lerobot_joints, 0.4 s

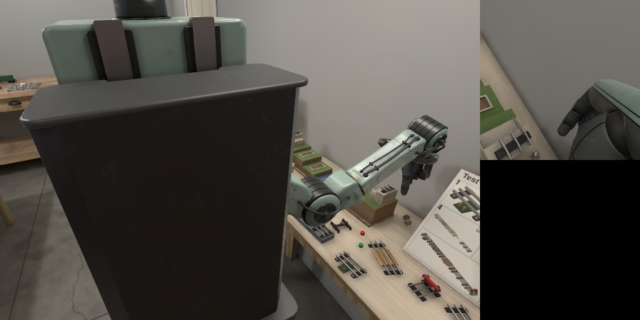R joints 97 50 70 16 -86 -28, 56 -754 172, -5 -1 -100, 41 -91 -1, 34, tips 20 19 149, 20 92 150, 8 53 89, -13 49 79. Torso joints 634. Base. Camera -360 59 692, 78 -38 -50, -44 -90 -1
{"j1.pos": 97.0, "j2.pos": 50.2, "j3.pos": 69.5, "j4.pos": 15.8, "j5.pos": -86.4, "j6.pos": -28.2, "grip.pos": 29, "thumb_x.pos": 20.0, "thumb_y.pos": 19.4, "thumb_z.pos": 149.0, "index_x.pos": 19.6, "index_y.pos": 92.2, "index_z.pos": 149.9, "middle_x.pos": 8.2, "middle_y.pos": 52.7, "middle_z.pos": 89.5, "ring_x.pos": -13.4, "ring_y.pos": 48.7, "ring_z.pos": 79.3, "t1.pos": 633.7, "forward.pos": 0.0, "left.pos": 0.0, "turn_left.pos": 0.0}

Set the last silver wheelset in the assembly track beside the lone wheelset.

{"j1.pos": 98.8, "j2.pos": 48.1, "j3.pos": 59.9, "j4.pos": 16.4, "j5.pos": -74.7, "j6.pos": -33.8, "grip.pos": 29, "thumb_x.pos": 20.1, "thumb_y.pos": 19.5, "thumb_z.pos": 149.1, "index_x.pos": 19.6, "index_y.pos": 92.2, "index_z.pos": 149.9, "middle_x.pos": 8.2, "middle_y.pos": 52.7, "middle_z.pos": 89.2, "ring_x.pos": -13.4, "ring_y.pos": 48.7, "ring_z.pos": 79.4, "t1.pos": 633.8, "forward.pos": -0.1, "left.pos": 0.0, "turn_left.pos": 0.0}
